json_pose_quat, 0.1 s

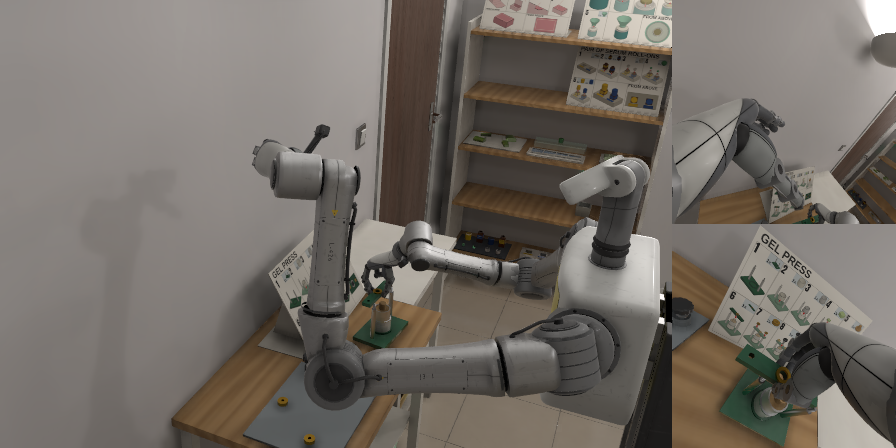R 642 -418 174, 0 0 -100, 99 -12 0, 23, tips 15 31 134, 25 71 135, 6 71 135, -11 47 60. L 651 108 767, -4 -89 -45, -98 13 -16, 104, tips 9 10 133, 25 -112 135, 7 -113 135, -11 -113 131. Base. Camera 102 1242 1252, 34 -83 -44, -92 -39 3
{"right": {"position": [0.642, -0.418, 0.174], "rotation": [0.003, -0.748, -0.663, 0.000], "gripper": 0.023, "thumb": [0.015, 0.031, 0.134], "index": [0.025, 0.071, 0.135], "middle": [0.006, 0.071, 0.135], "ring": [-0.011, 0.047, 0.060]}, "left": {"position": [0.651, 0.108, 0.767], "rotation": [0.347, 0.531, -0.666, 0.393], "gripper": 0.104, "thumb": [0.009, 0.010, 0.133], "index": [0.025, -0.112, 0.135], "middle": [0.007, -0.113, 0.135], "ring": [-0.011, -0.113, 0.131]}, "base": [0.000, 0.000, 0.000]}

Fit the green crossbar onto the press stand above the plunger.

{"right": {"position": [0.639, -0.452, 0.172], "rotation": [-0.001, -0.754, -0.657, 0.000], "gripper": 0.009, "thumb": [0.014, 0.045, 0.130], "index": [0.024, 0.062, 0.133], "middle": [0.007, 0.065, 0.133], "ring": [-0.011, 0.046, 0.061]}, "left": {"rotation": [0.347, 0.531, -0.665, 0.394]}}
